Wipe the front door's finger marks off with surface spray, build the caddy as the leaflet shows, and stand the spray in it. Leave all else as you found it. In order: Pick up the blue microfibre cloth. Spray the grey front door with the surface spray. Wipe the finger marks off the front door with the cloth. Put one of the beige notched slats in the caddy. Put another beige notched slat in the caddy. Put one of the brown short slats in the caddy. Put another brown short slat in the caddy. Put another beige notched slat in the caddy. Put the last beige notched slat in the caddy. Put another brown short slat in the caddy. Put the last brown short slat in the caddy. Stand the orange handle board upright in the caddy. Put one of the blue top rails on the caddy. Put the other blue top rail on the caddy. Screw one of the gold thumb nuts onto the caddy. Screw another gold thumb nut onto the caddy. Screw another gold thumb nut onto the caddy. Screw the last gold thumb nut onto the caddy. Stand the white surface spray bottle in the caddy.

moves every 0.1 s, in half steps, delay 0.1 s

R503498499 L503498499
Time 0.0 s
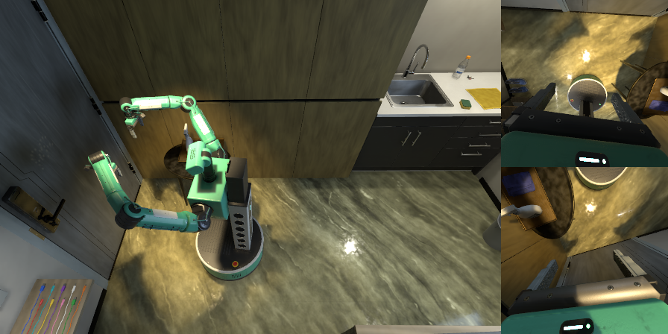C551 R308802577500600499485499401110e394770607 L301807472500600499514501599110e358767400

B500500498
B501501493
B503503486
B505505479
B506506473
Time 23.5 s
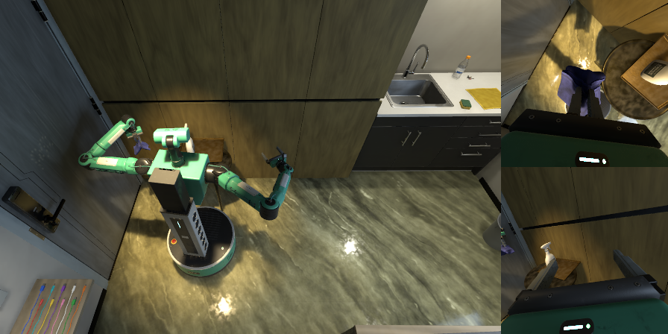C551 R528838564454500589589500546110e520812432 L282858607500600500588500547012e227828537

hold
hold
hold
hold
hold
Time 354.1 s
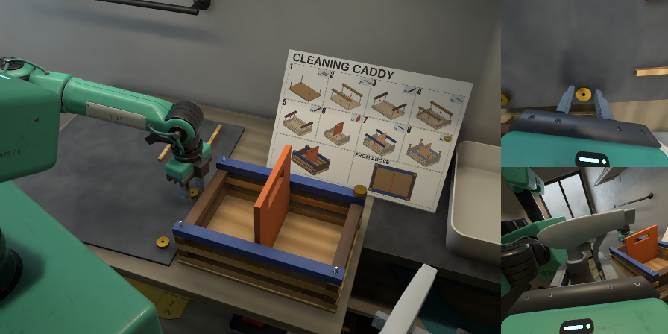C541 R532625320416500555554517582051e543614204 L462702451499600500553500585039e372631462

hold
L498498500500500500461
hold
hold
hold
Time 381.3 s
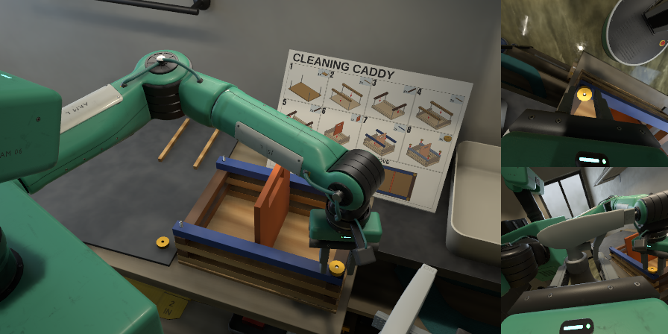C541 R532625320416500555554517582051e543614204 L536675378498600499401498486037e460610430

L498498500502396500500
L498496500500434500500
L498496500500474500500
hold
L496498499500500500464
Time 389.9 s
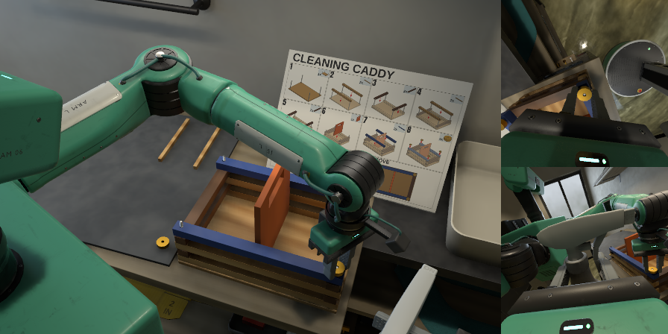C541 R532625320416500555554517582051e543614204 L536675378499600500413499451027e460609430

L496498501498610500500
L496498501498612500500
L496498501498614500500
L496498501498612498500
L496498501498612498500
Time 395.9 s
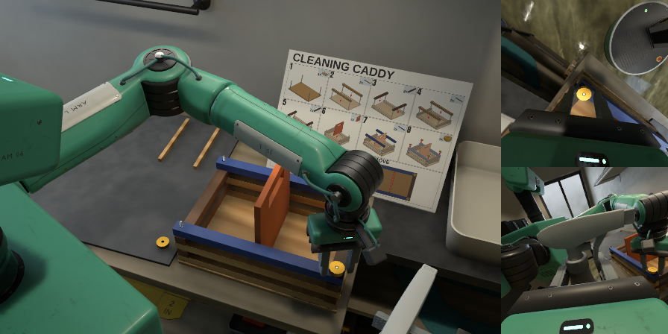C541 R532625320416500555554517582051e543615204 L536675378499600500406499467037e460608430

L498498500502434500500
L498498498500474500500
L496498499
L496498501500500500463
hold
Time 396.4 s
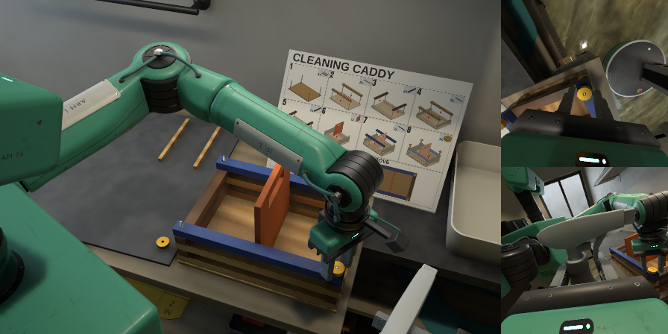C541 R532625320416500555554517582051e543615204 L536675378499600500420499440029e460607430

hold
hold
hold
hold
L498498500500546500500
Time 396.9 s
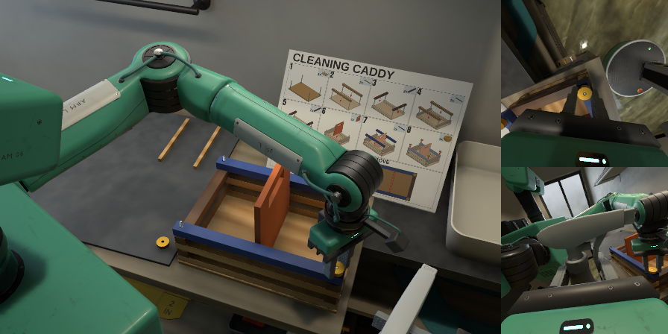C541 R532625320416500555554517582051e543615204 L536675378499600500420499440026e460607430

L498498500498592500500
L496498499498610500500
L496496499498612500500
L496496499500614498500
L494496499498612498500
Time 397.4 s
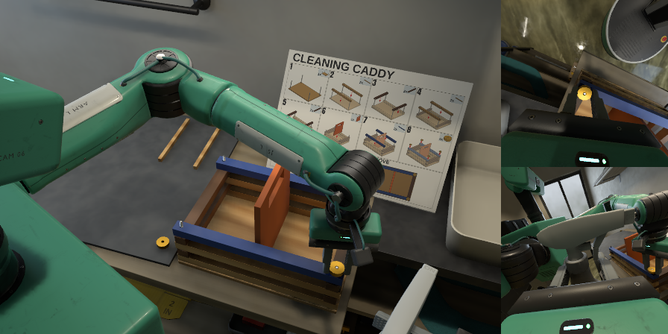C541 R532625320416500555554517582051e543615204 L536675378499600500405499530025e460610430

L494498499498610500500
L496498499498610500500
L494496499498610500500
L494496501498612500500
L494496501498612500500
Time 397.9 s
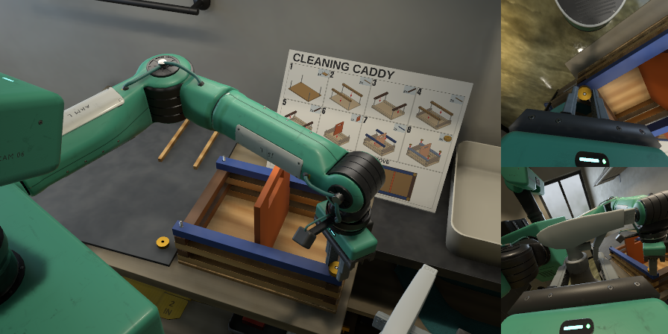C541 R532625320416500555554517582051e543615204 L536675378498600501476499597025e460613430

L496496501498612500500
L495496503498612500500
L495496503498612502500
L495496503498610502500
L495496503498610500500
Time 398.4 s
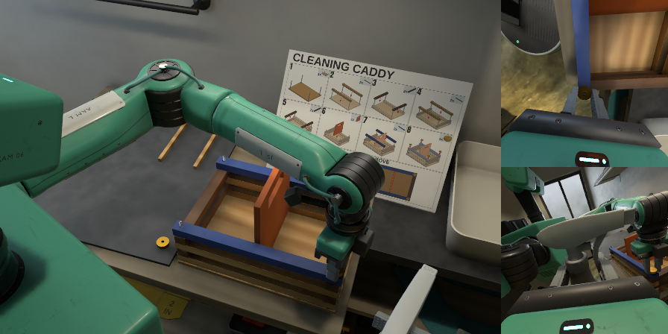C541 R532625320416500555554517582051e543615204 L536675378499600501570500571025e460616431

L495496505500614500500
L495496505500612500500
L497496506500610500500
L497496506500608500500
L498498502500500500500
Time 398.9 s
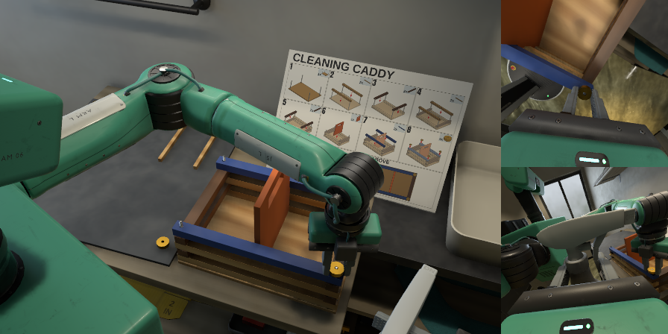C541 R532625320416500555554517582051e543615204 L536675378499600501598501479025e460618431

L498498500
hold
L496498499
hold
L496498499500498500517
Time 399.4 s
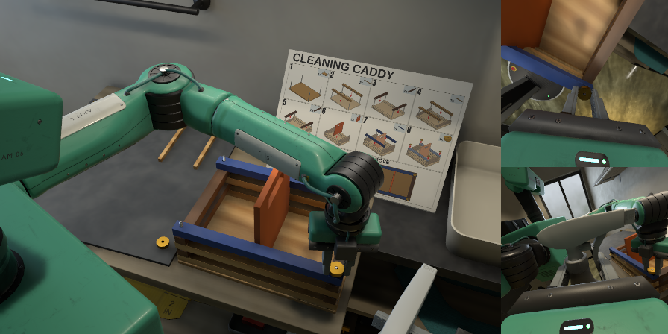C541 R532625320416500555554517583051e543615204 L536675378499600501600501496025e460617431

hold
hold
hold
hold
hold
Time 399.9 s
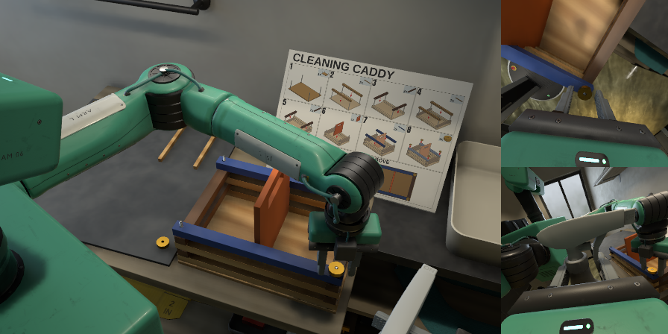C541 R532625320416500555554517582051e543615204 L536675378499600501600501497042e460617431

L478464496500492498500
L457432492500486498500
L427432486500476498500
L404452481500468500500
L391466483498464500500
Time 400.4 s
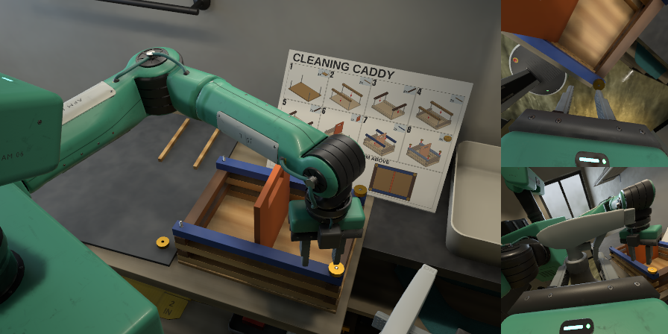C541 R532625320416500555554517582051e543615204 L522663375500600501599500513042e454610437

L390470489498462500500
L392476499500460502500
L396484508500460502500
L400494519500460502500
L405500528500460502500
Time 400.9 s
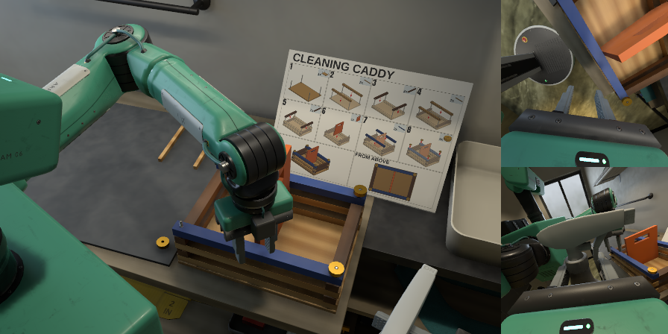C541 R532625320416500555554517582051e543615204 L496658375501600501588499547042e438605448

L406504535500460502500
L407506537500462502500
L408510541500462502500e409500537
L413514548500462500500e402500532
L417522559500462500500
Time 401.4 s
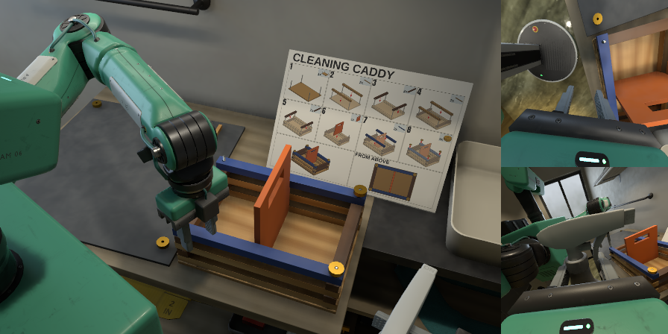C541 R532625320416500555554517582051e543615204 L472660386501600500566499575042e414605458

L423532571500460502500
L428538578500462502500
L436540579500466500500
L448536569500470500500
L459530555502476500500
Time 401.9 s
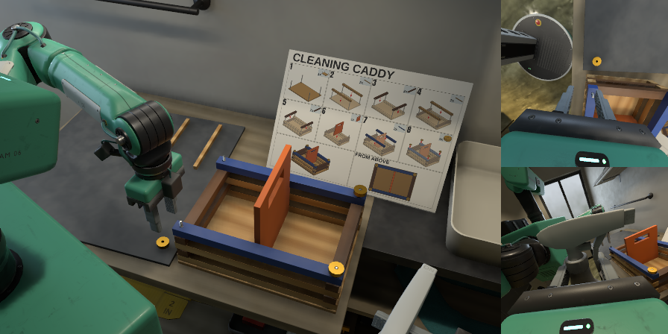C541 R532625320416500555554517582051e543615204 L454670405500600500538500593042e382614463

L470530541502484500500
L478534528500488500500e458516496
L487542516
L495544507
L498532502
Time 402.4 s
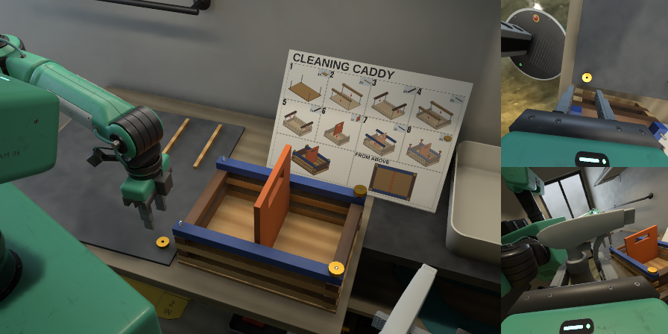C541 R532625320416500555554517582051e543615204 L449680412500600500529500596042e372620462

L498514500
hold
hold
hold
hold
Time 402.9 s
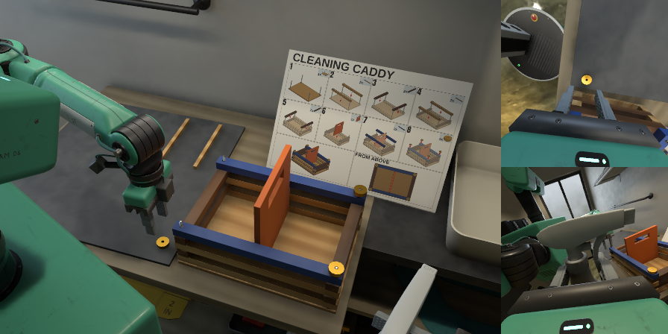C541 R532625320416500555554517582051e543615204 L449682412500600500529500596042e372621462

hold
hold
L498500500
hold
hold
